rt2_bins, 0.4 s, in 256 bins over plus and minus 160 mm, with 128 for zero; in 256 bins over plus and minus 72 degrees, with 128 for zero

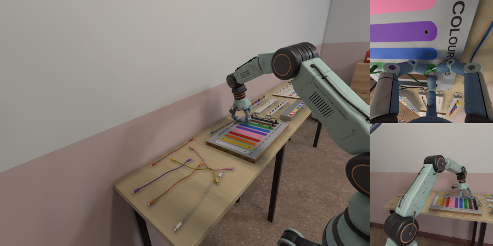R 503 -308 29, -13 -20 -97, 83 -55 1, 22, tips 0 -18 133, 17 10 133, -16 10 133. Base. Camera 53 584 495, 66 -62 -42, -72 -69 -9

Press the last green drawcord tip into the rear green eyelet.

0 125 127 137 146 117 85 217 128 128 128 126 127 128 128 128 128 128 128 128
